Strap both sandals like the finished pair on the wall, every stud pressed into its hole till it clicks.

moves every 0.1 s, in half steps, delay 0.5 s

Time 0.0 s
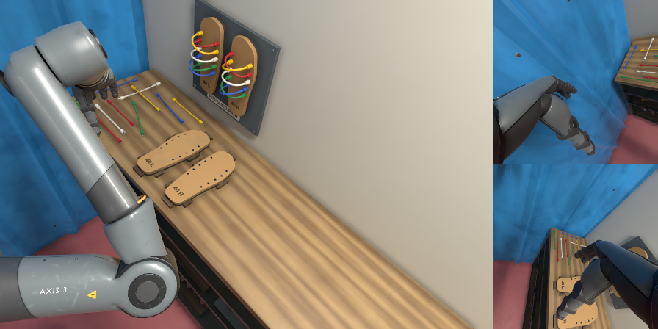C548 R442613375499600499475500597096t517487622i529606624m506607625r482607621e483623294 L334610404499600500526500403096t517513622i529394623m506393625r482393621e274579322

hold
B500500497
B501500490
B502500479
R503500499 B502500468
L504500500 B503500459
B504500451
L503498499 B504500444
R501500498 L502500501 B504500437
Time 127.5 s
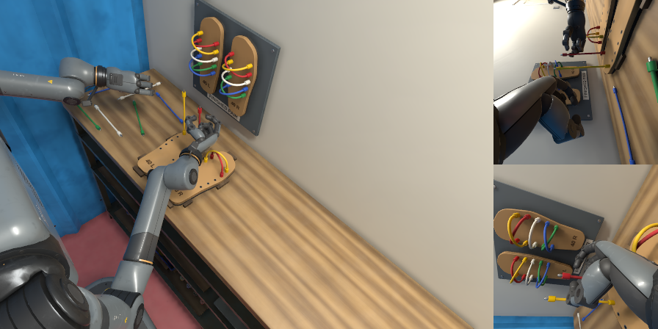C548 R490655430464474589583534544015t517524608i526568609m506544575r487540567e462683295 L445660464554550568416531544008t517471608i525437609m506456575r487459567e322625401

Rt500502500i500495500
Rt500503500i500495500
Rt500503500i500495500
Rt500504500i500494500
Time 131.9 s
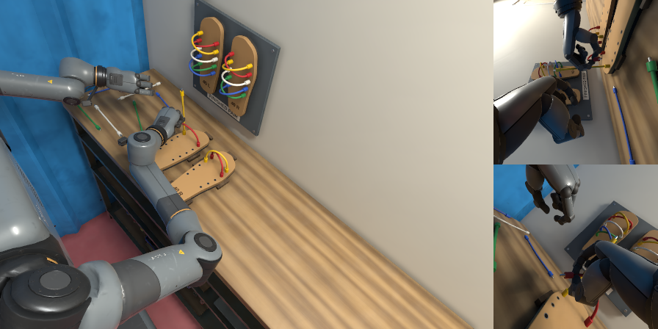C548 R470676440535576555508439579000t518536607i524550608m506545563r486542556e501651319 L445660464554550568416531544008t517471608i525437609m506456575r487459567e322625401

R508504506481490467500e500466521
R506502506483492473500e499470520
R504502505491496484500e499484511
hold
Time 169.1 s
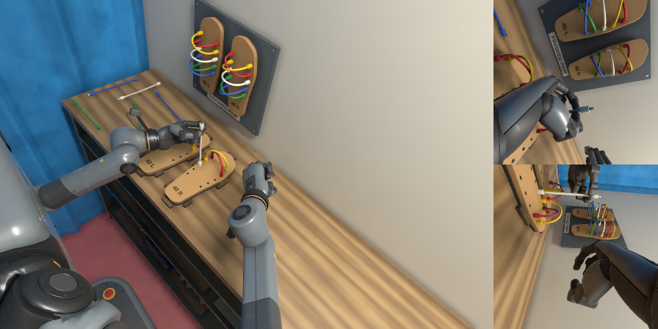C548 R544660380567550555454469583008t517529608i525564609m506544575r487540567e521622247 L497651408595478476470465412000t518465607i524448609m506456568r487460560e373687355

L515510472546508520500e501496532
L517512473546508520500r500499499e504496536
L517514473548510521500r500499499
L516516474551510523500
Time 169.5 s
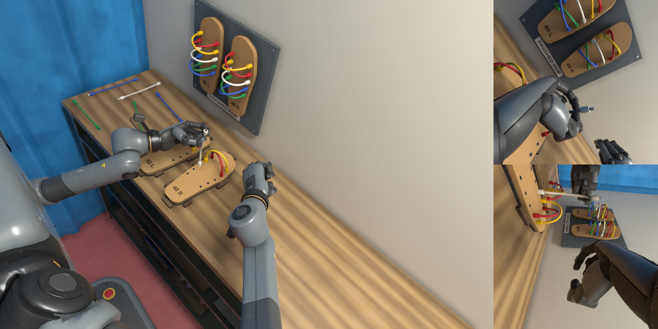C548 R544660380567550555454469583008t517529608i525564609m506544575r487540567e521622247 L500652403595498470470485406000t518465607i524448609m506456564r487459558e371686366

L516520479552510521500
L516522479552512521500
L512522481554514522500e506472571
L512522486556514523500e508468574
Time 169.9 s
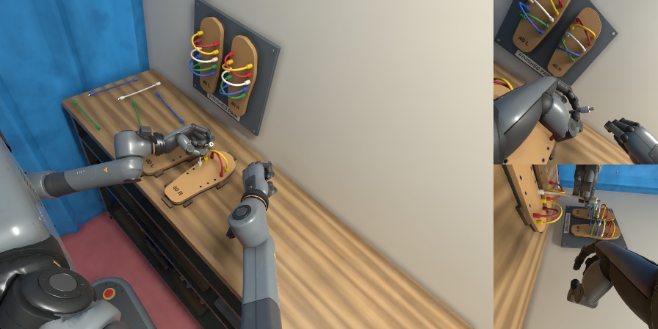C548 R544660380567550555454469583008t517529608i525564609m506544575r487540567e521622247 L504656397592524468465513407000t518465607i524448609m506455564r487458557e371685375

L512522490556514523500e512466567
L511524492554516522500e514464564
L508522493555516520500e515462562
L508522497555516520500
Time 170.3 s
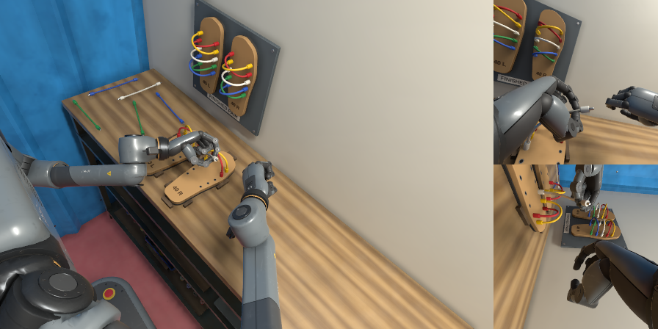C548 R544660380567550555454469583008t517529608i525564609m506544575r487540567e521622247 L507661392583550477453542422000t518465607i524448609m506455564r486457556e372680388

L508520502553518519500
L507518504553518519500
L504516505553518519500
L503516506551518518500e520452544
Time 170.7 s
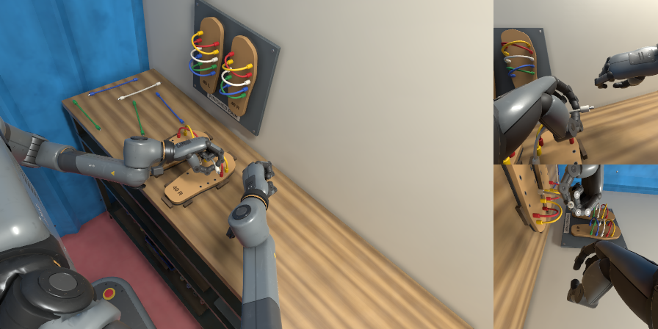C548 R544660380567550555454469583008t517529608i525564609m506544575r487540567e521622247 L509667390572570494438560450000t518465607i524448609m506455564r486457556e375673402

L504514509548518516500e519452542
L506512510546518515500e518456534
L504510509544518514500e518458530
L503506511543516513500e516460526
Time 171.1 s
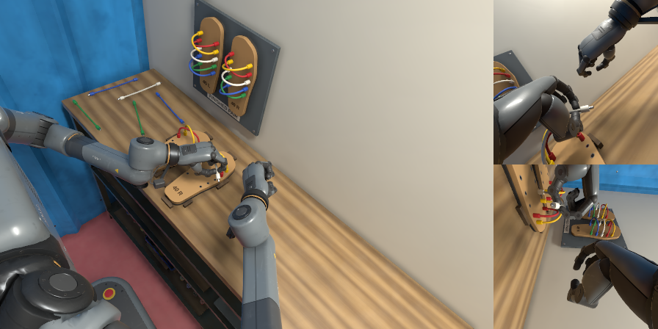C548 R544660380567550555454469583008t517529608i525564609m506544575r487540567e521622247 L510672392562577517424564486000t518465607i524448609m506455564r486457556e380664412

L502506510541516513500e513464523
L502506510537516511500e512464520
L502504510534514509500
L502502510529512509500
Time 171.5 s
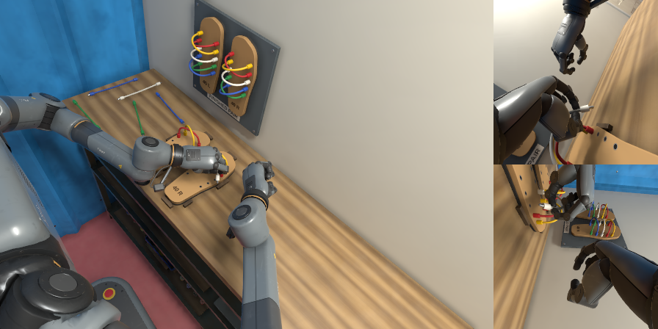C548 R544660380567550555454469583008t517529608i525564609m506544575r487540567e521622247 L511675394556573538417553519000t518465607i524448609m506455564r486457556e384654420

L502502505517508507500
hold
hold
L498500499500500500500
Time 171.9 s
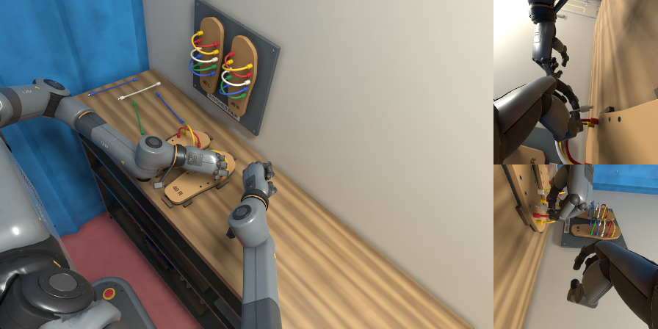C548 R544660380567550555454469583008t517529608i525564609m506544575r487540567e521622247 L512676397555564553417536543000t519465607i524448609m506455564r486457556e386646424

hold
L500500500
hold
L499500502505500496500
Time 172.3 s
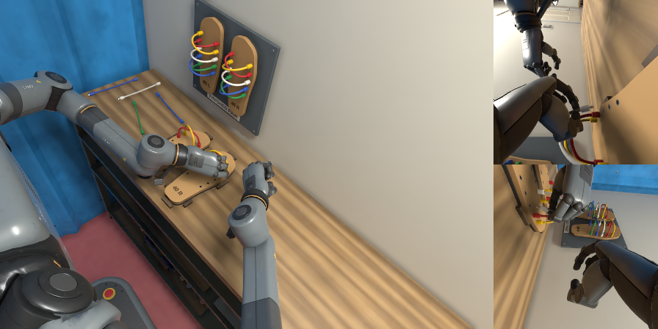C548 R544660380567550555454469583008t517529608i525564609m506544575r487540567e521622247 L512676398556560557418528550000t519465607i524448609m506455564r486457556e387644426

L495502504509500491500
L493506505510500489500
L493510505511500488500
L495512504509500491500
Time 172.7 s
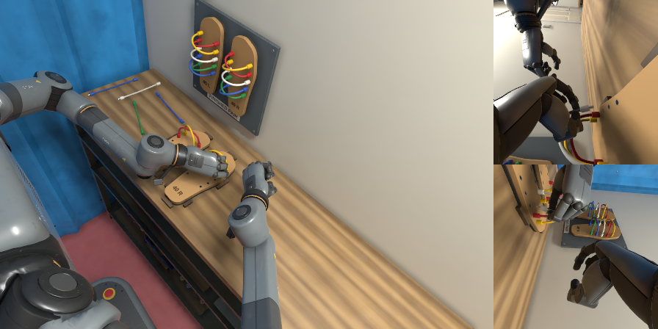C548 R544660380567550555454469583008t517529608i525564609m506544575r487540567e521622247 L512676398556560557418528550000t519465607i524448609m506455564r486457556e387644425

L497512501
L500510500
L500510500
L500510500
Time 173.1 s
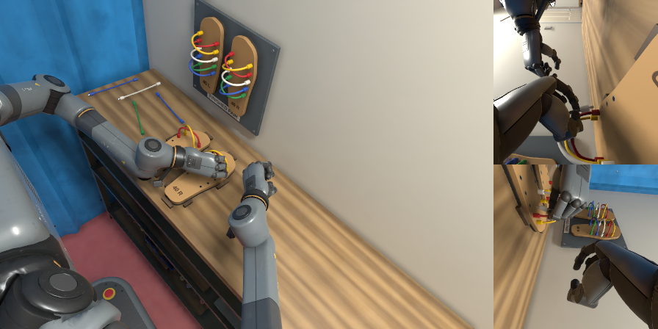C548 R544660380567550555454469583008t517529608i525564609m506544575r487540567e521622247 L511677399559553561420530552000t519465607i524448609m506455564r486457556e384649423

L500508500
L500506500
L498508499
L497510496499500502500
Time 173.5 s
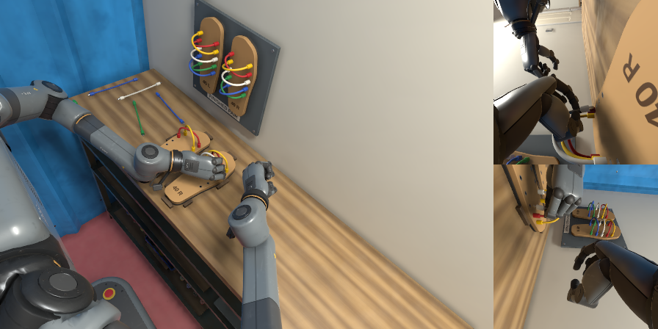C548 R544660380567550555454469583008t517529608i525564609m506544575r487540567e521622247 L511679400561549562421531553000t519465607i524448609m506455564r486457556e383651422

L495508493495500504500
L494508490494500506500
L495512488495500504500
L496512491498500504500
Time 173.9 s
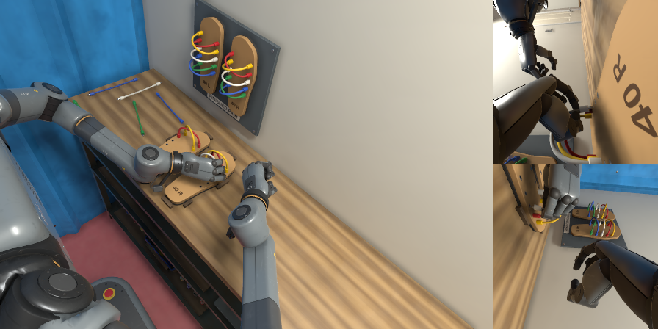C548 R544660380567550555454469583008t517529608i525564609m506544575r487540567e521622247 L511680400561549562421531553000t519465607i524448609m506455564r486457556e383652422

hold
L499508502499500502500
hold
hold
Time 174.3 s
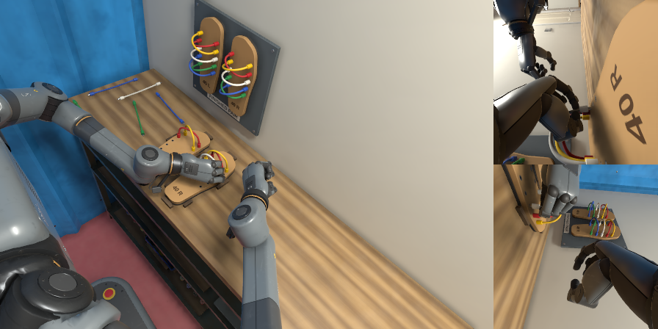C548 R544660380567550555454469583008t517529608i525564609m506544575r487540567e521622247 L510681398560552561420530552000t519464607i524448609m506455564r486457556e384651422

L501514507
L502518510
L501520507
L500522504i498526478
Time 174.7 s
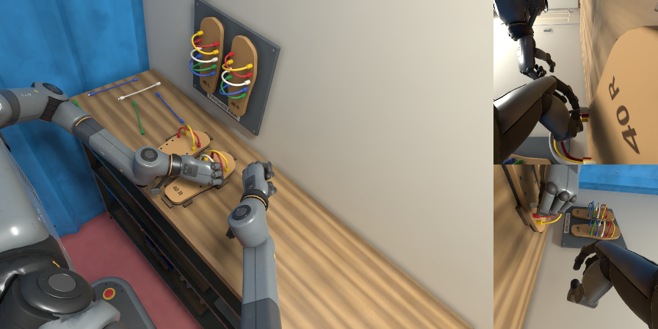C548 R543660380567550555454469583008t517529608i525564609m506544575r487540567e521622247 L509682397559553560420530552000t519464607i524448609m506455564r486457556e384651422

L500522504
hold
hold
hold
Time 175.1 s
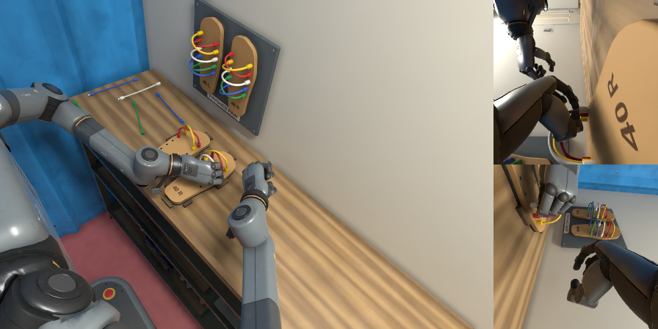C548 R543660379567550555454469583008t517529608i525564609m506544575r487540567e521622247 L510682398559553561420530552000t519464607i524448608m506455564r486457556e384652422

L501502503500500500500
hold
hold
hold
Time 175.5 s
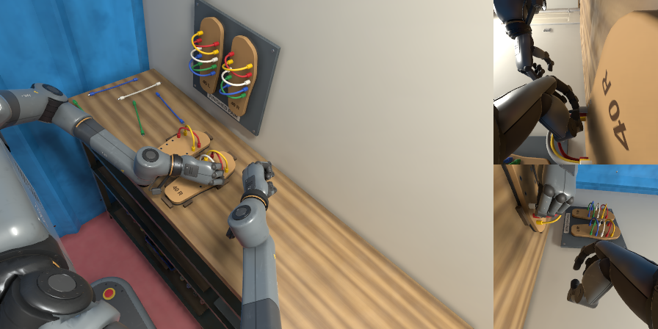C548 R543660379567550555454469583008t517529608i525564609m506544575r487540567e521622247 L510683398559553560420530552000t519464607i524448608m506455564r486457556e384652421

L501506503
L502500501
hold
hold
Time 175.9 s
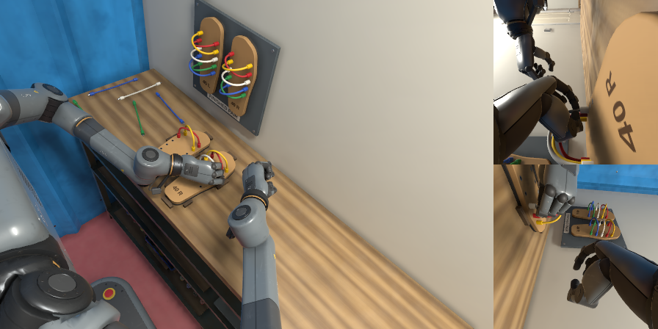C548 R544660380567550555454469583008t517529608i525564609m506544575r487540567e521622247 L510683398560553560420531552000t519464607i524448608m506455564r486457556e384652421

L499502502
L500500500
hold
hold
hold
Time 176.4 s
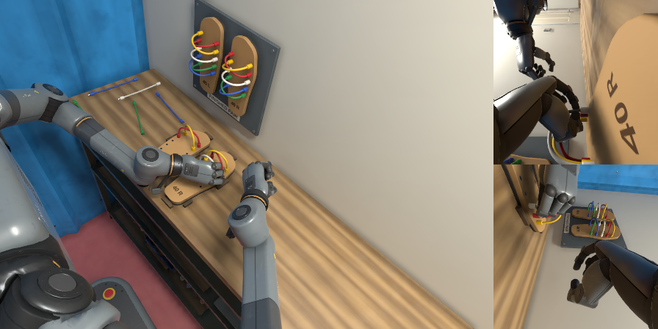C548 R544660380567550555454469583008t517529608i525564609m506544575r487540567e521622247 L510682398559553560420530552000t519464607i524448608m506455564r486457556e384652421

R486500504
R469500511 Lt503477486i499520483m500501501r500501502
R449498520 Lt501491495i500505494m500501506r500502506
R432500530 Lt499504500i501491500m500501507r500501507
R424502537 Lt499507501i501488501m500500506r500500507
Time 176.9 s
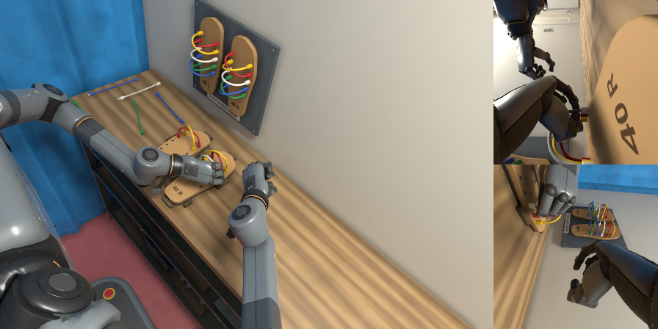C548 R544660380567550555454469583008t517529608i525564609m506544575r487540567e521622247 L510682397559553560420530552000t519464607i524448609m506455564r486457556e384652421

R428502539 Lt498508502i501488502m500500506r500501505
R446500530 Li500494501m500500506
R465500520e507502529 Lt500501500i500499500m500500506r500501502
R484500509 L499502502m500499505
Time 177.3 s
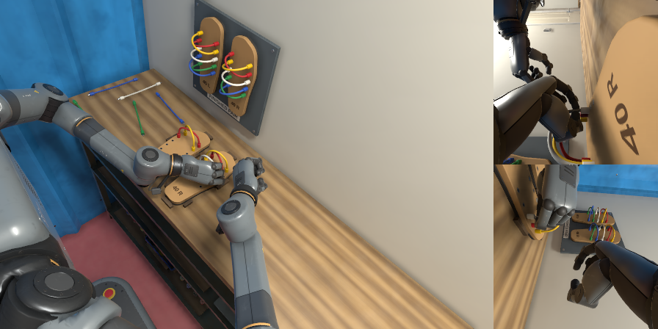C548 R533660384567550555454469583008t517529608i525564609m506544575r487540567e523620252 L510682398559553561420530552000t518464606i525446607m506456569r487459561e384652421

L498504504499500502500i500501500
R500502500 L498504504m500499502
hold
Lm500499500
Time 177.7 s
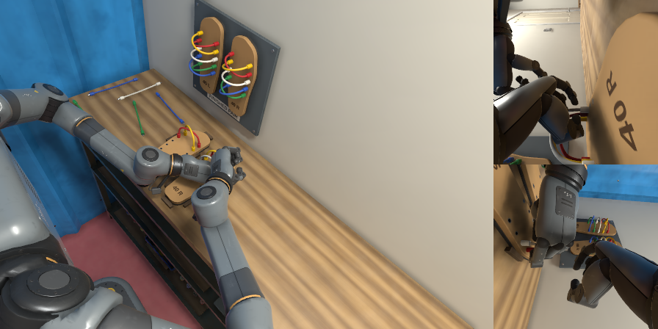C548 R521661390567550555454470583008t517529608i525564609m506544575r487540567e526621261 L510682398559553560420530552009t517471608i526435609m506457575r487460566e384652421

L500502500
L496502495
L489500490m500501500
L476494481
L461488475496498500500m500501499
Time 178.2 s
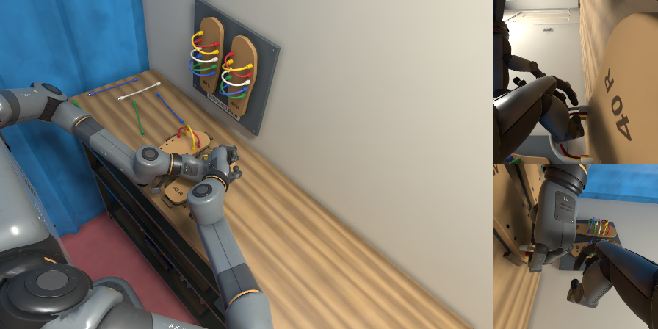C548 R520660391567550555454469583008t517529608i525564609m506544575r487540567e526621262 L510683398559554560420530552009t517471608i525436609m506456577r487460567e383652422

L442484485484492501500m500500499
L424486507472486501500e432480505
L409490536460478504500e410464504
L403492560449470502500e394450499
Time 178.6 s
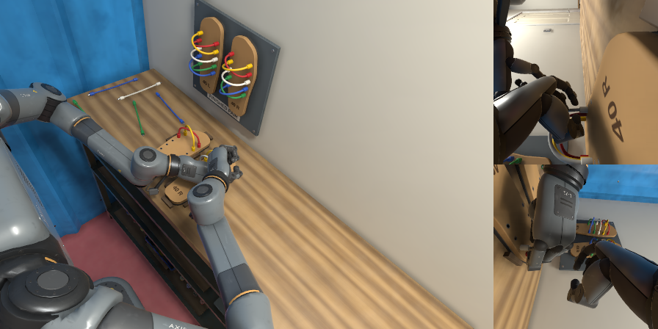C548 R520661391567550555454469583008t517529608i525564609m506544575r487540567e526621261 L507682396559554560420530552008t517471608i525436609m506456576r487460567e381652421

L404494571444464502500e393436493
L407496578443460501500e400422488
R501500498 L410496581445456501500e415410485
L412498585445454501500
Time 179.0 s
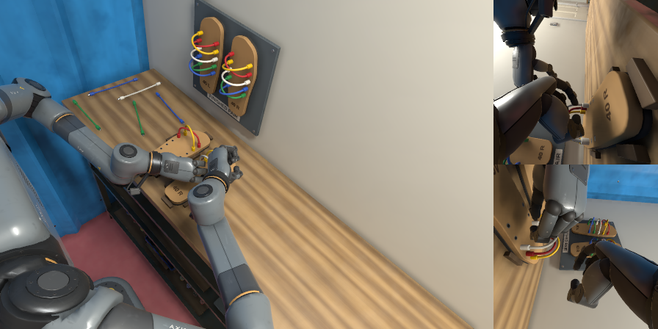C548 R520661391567550555454469583008t517529608i525564609m506544575r487540567e526621261 L491680397552566554415538536008t517471608i525436609m506456575r487460567e366648422

L420500587446450499500
L428500589451448499500
L434498590453446500500
L439498590455444499500e506392489
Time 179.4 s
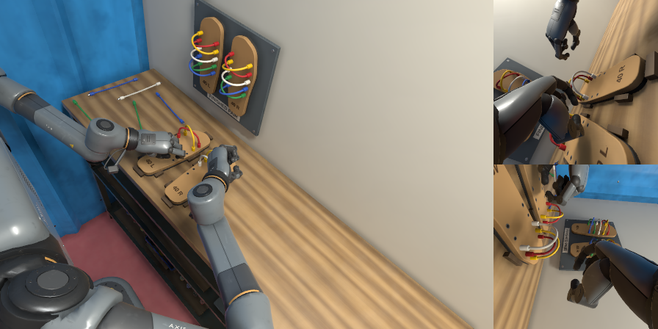C548 R520660391567550555454469583008t517529608i525564609m506544575r487540567e526621261 L469680413539586534410543492008t517471608i525436609m506456575r487460567e344630420

L446500589458440498500
L452500590462438498500
L459500594465436497500
L463500596470434498500
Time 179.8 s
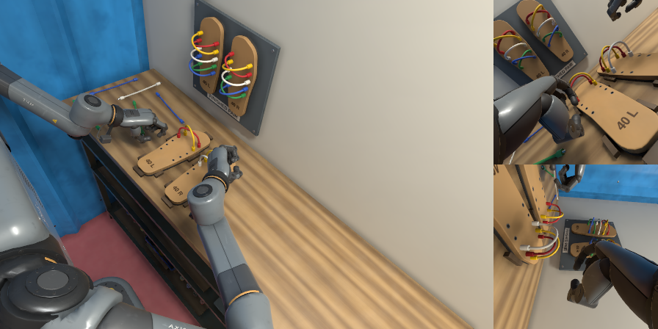C548 R520660391567550555454469583008t517529608i525564609m506544575r487540567e526621261 L452680431531595510423531444008t517471608i525436609m506456575r487460567e336608416

L469502592471434498500
L472504592475434500500
L481504592479432500500
L489504594484430501500
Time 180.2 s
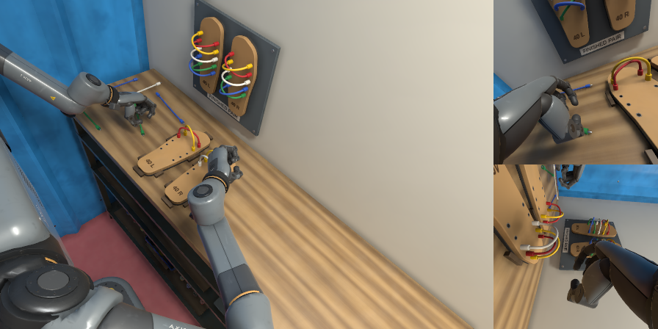C548 R520661391567550555454469583008t517529608i525564609m506544575r487540567e526621261 L442680451531595495458509410008t517471608i525436609m506456575r487460567e339593415

L496506593486430501500
L501508593489428503500e575584537
L506508596495428504500e594574536
L512506597499430506500
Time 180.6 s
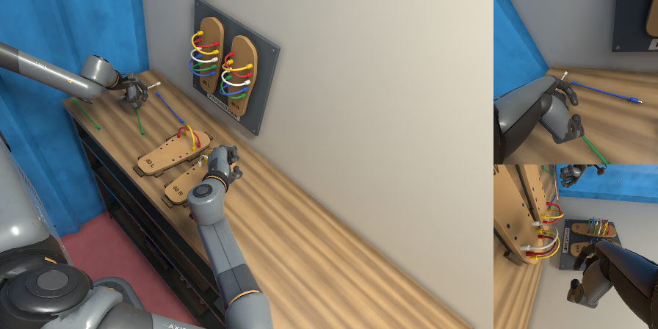C548 R520660391567550555454469583008t517529608i525564609m506544575r487540567e526621261 L436680472537593494508490401008t517471608i525436609m506456575r487460567e339608418

L518510591503432508500
L520514583505438507500
L518524559505456507500
L514532534505474507500
